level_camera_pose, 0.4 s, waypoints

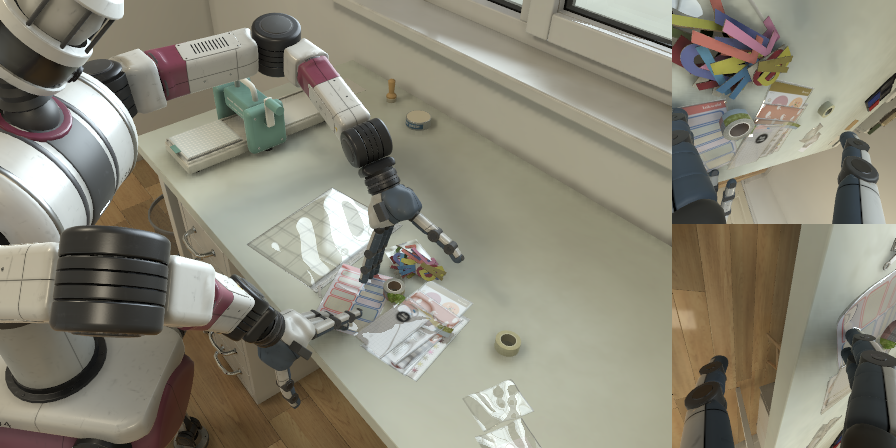R -60 852 639, 45 86 23, 56 -47 68, 126, tips 0 -76 145, 23 76 146, 0 74 147, -23 103 129. L 118 768 779, 37 76 -54, 80 -55 -23, 126, tips 0 76 145, 23 -101 130, 0 -101 130, -23 -101 130. Camera 835, -2 65 76, 100 3 0
R485713410545586523556453568126t500500500i500500500m500500500r500500500 L529692445537576446580445477126t500500500i500500500m500500500r500500500

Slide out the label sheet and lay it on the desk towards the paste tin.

R485714410544587523557454568125t500501500i500488505 L530694444i500502501
